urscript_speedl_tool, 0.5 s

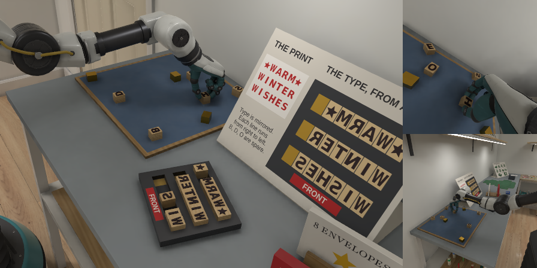R 45 601 979, 0 100 -1, 89 0 45, 19, tips 15 29 125, 24 63 126, 7 64 126, -10 40 66, -22 40 60. Base. Camera 635, 4 60 80, 100 -6 0

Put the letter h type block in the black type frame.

speedl(in_tool([0.000, 0.000, 0.000, 0.00, 0.00, 0.00]), a=5)
rq_move(249)
set_thumb([0.003, 0.028, -0.010])
set_index([-0.001, -0.009, -0.005])
set_middle([-0.002, -0.010, -0.005])
set_ring([0.000, 0.000, -0.006])
set_little([0.002, 0.000, -0.007])
set_base([0.000, 0.000, 0.000])
